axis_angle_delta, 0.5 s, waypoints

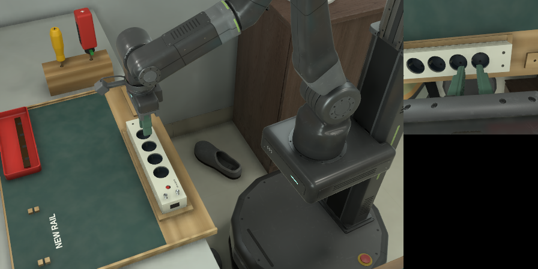R 532 -106 97, 0 1 -100, -8 -100 -1, 19. Camera 789 701 910, -32 -63 -71, -89 45 0

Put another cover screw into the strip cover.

position: -3.5 -20.2 -3.4; rotation: -0.99 0.08 -0.12 0.4
